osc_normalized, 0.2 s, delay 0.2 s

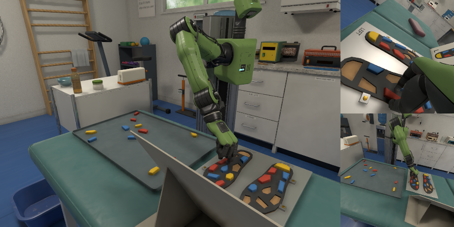R 529 -397 35, -2 -3 -100, 98 20 -3, 9, tips 15 30 124, 15 64 126, 7 45 63, -10 43 56. Base. Camera 1042 -801 452, -87 34 -36, 37 93 -2

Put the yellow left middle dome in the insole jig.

[-0.008, 0.009, 0.070, 0.049, -0.035, 0.026, 0.83, 0.000, 0.000, 0.000, 0.000, -0.008, 0.000, 0.000, -0.008, 0.038, 0.000, -0.004, 0.029, 0.000, 0.000, 0.000]
